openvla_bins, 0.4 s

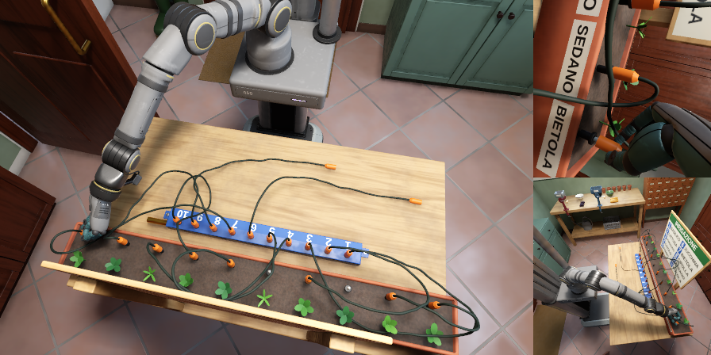R -433 128 796, -76 43 48, 23 88 -42, 3, tips 13 28 105, 13 52 106, 6 36 63. Base. Camera 892, -4 -41 -91

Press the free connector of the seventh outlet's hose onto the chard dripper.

130 129 135 110 132 127 0 132 150 115 133 106 115 128 128 125 128 128 128
